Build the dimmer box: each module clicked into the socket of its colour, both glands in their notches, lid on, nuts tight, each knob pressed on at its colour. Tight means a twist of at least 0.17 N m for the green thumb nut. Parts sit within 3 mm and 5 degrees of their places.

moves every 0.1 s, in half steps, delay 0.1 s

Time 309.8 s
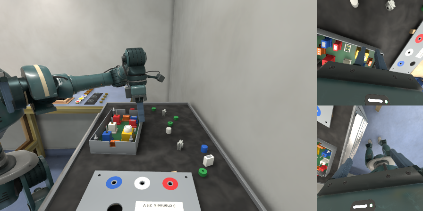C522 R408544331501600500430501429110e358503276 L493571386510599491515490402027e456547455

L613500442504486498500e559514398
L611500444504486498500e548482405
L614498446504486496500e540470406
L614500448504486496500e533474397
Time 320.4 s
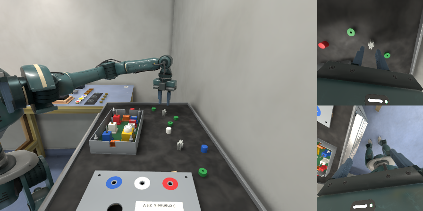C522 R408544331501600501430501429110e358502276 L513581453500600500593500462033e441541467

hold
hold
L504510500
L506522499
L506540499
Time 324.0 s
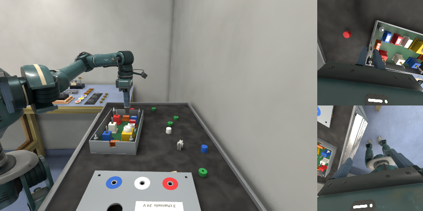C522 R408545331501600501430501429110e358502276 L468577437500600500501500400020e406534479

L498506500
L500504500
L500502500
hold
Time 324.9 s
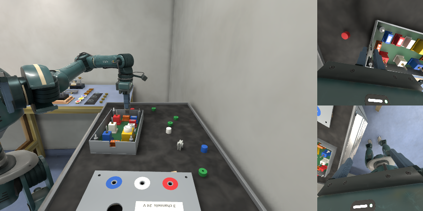C522 R408545331501600501430501429110e358502276 L468580437500600500500500400020e406534479

L500520500
L500520500
L502516500
L502514500
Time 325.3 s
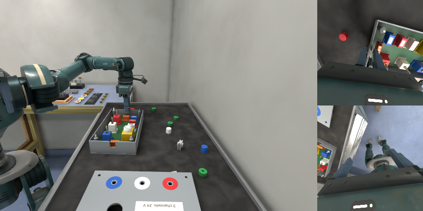C522 R407545331501600501430501429110e358502276 L468583437500600500499500400020e406535479

L502514500
L502518500
L502518500
L500514500500502500500
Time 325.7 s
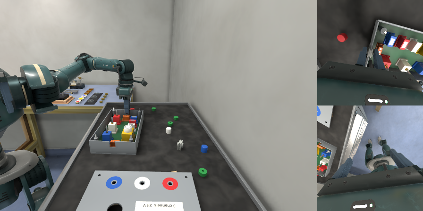C522 R407544331501600501430501429110e358502276 L468587437500600500499500400020e406535479

L502514500
hold
L502516500
hold
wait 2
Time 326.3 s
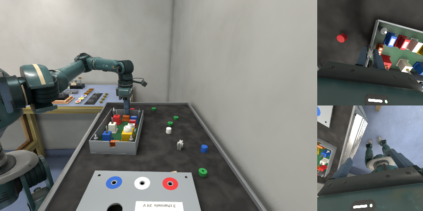C522 R407545331501600501430501429110e358502276 L468587437501600500499500400020e405535479

L502502502
L502500500500500502510
L502498500500500500506
L500496500
L498484500
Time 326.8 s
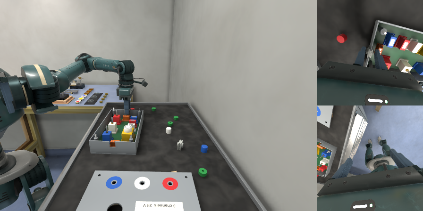C522 R408545331501600501430501429110e358503276 L468587437500600500498500400026e406535479

L500470500500498500500
L506444495498494496500
L515426487493488493507
L539436460491470491500
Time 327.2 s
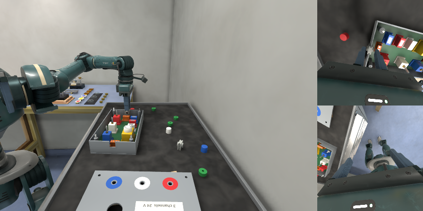C522 R408544331501600501430501429110e358502276 L468580437501600499500499400026e406534479

L565462436487450493500
L583486420488438497500
L589498418488432499500e608506468
L587502418490432503500
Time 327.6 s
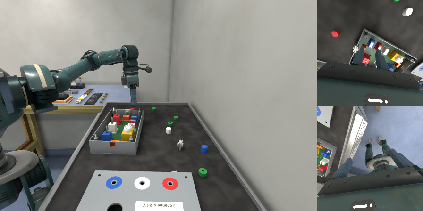C522 R408545331501600500430501429110e358502276 L480571426507600493531492405033e419531476

L585500416492432503500
L587502416494432505500
L587502416494432505500
L587504418494432505500
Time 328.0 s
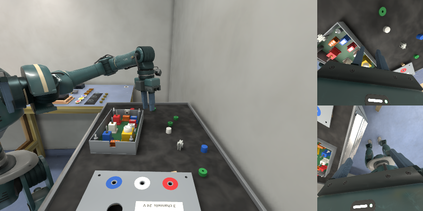C522 R408544331501600500430501429110e358502276 L497570408507599492572489431033e444537465

L585504418494432503500e602586384
L585504418496430504500e584556378
L583504418501432506500e568512380
L572520429507444507500e549496393
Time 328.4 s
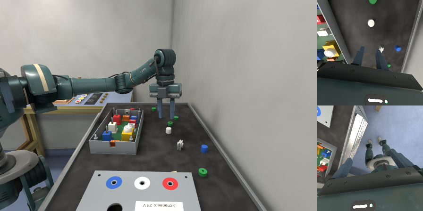C522 R408544331501600500430501429110e358502276 L515571391507599492596491474033e465554442

L556538447511456509500e534488413
L534542473511474507500e516488452
L515532493506490503500e507490483
L504520502502498502500e500498500
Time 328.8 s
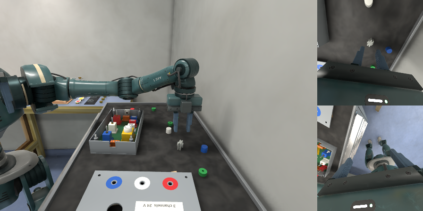C522 R408545331501600501430501429110e358502275 L527577379501600499600499505033e473552424

L502512502e498500504
L502506502
L500504502
hold
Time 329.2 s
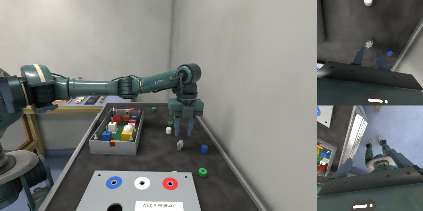C522 R408545331501600501430501429110e358503276 L528581379500600500600500507033e473552424

hold
hold
L500486500500508500500
L498474502500520500500
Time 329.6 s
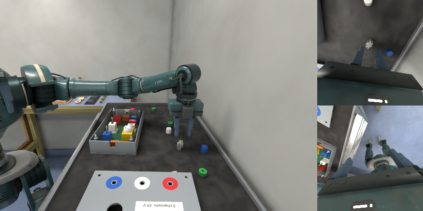C522 R408545331501600501430501429110e358502276 L527581379500600500600500506033e473552424

L496476502500546500500e501480506
L496490504500568500500
L497510506500560500500
L498524504500536500500
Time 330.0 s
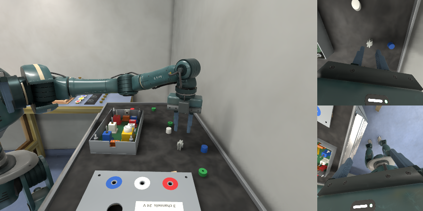C522 R407544331501600501430501429110e358502276 L527577380500600500596500471033e472549425

L500522502500516500500
L500512500
hold
L500502500
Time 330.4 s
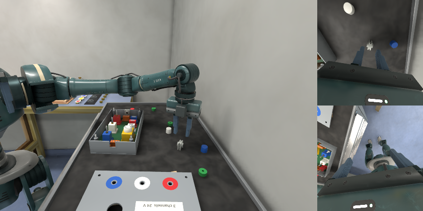C522 R408545331501600501430501429110e358502276 L527581380500600500592500460033e472550426

L500502500
hold
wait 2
L500510500
L500524500
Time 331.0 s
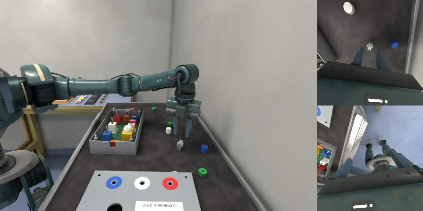C522 R408545331501600501430501429110e358502275 L527581380500600500592500461033e472550427

L500542500
L500550500
L500546500
L500532500
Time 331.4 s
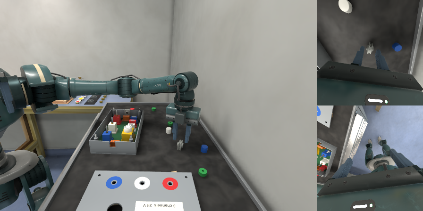C522 R408545331501600501430501429110e358502275 L526588380500600500592500461033e471553428

L500516500
hold
hold
L500500500502500500476
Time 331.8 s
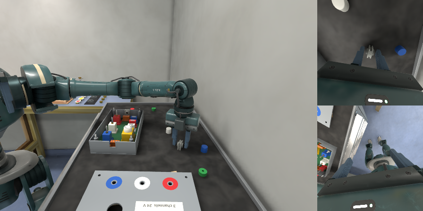C522 R408545331501600501430501429110e358502275 L527593380500600500592500461033e471554429

hold
L500500500500500500500
hold
hold
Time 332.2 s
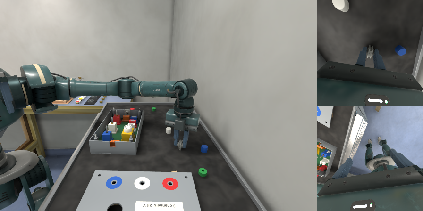C522 R408545331501600501430501429110e358502275 L527593380500600500592500461021e471554429

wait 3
L500486500
L500466498
L500434498
L494412497500504500500
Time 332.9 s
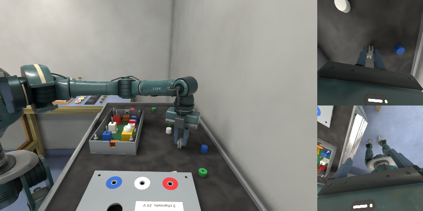C522 R408545331501600501430501429110e358502276 L527590380500600500592500461020e471553428

L465410491500520500500
Re500500500 L430428484500538502500e492474523
L402460481500554502500e486484541
L384486478500566502500
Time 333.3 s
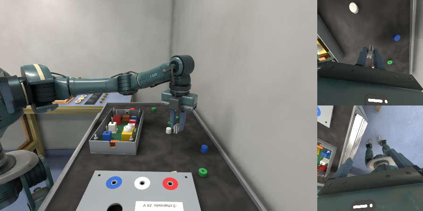C522 R408545331501600501430501429110e358502275 L520573379501600500586499448020e471548428

L375500475500570502500
L375502473500570504500
L375502473500570504500
L375502475500570502500
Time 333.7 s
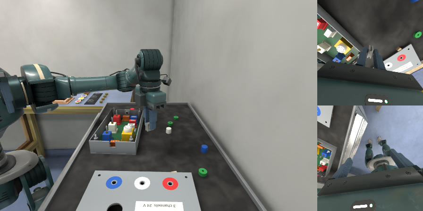C522 R408545331500600501430501429110e358502275 L495571374501600500552500415020e468548437

L381510476498564502500
L398518479498556504500
L432526486500538504500
L467530493500518502500
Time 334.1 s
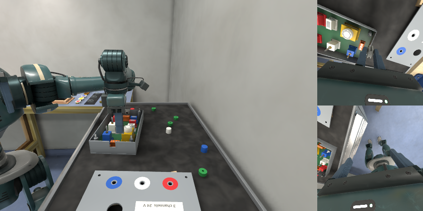C522 R408545331501600501430501429110e358502275 L474572370501600500514500401020e467548439

L490526497500506502500
L498518500
L500512500
L500508500
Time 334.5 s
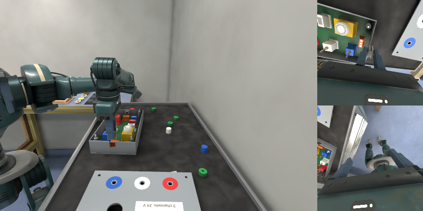C522 R408545331501600501430501429110e358502275 L467577369500600500501500400020e467549439

hold
L500502500
hold
hold
hold
